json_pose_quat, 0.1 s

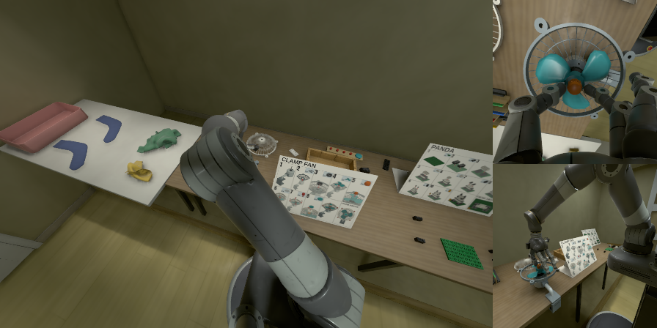R 488 392 162, 0 1 -100, -97 -24 0, 32, tips 0 -28 175, 30 103 172, 0 27 178, -30 105 171. Base. Camera 10 181 850, 58 20 -79, 32 -95 0
{"arm": {"position": [0.488, 0.392, 0.162], "rotation": [0.001, -0.787, 0.617, 0.002], "gripper": 0.032, "thumb": [0.000, -0.028, 0.175], "index": [0.030, 0.103, 0.172], "middle": [0.000, 0.027, 0.178], "ring": [-0.030, 0.105, 0.171]}, "base": [0.000, 0.000, 0.000]}

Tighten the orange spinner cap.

{"arm": {"position": [0.489, 0.392, 0.162], "rotation": [0.001, -0.898, 0.440, 0.003], "gripper": 0.033, "thumb": [0.000, -0.029, 0.175], "index": [0.030, 0.122, 0.159], "ring": [-0.030, 0.121, 0.160]}}
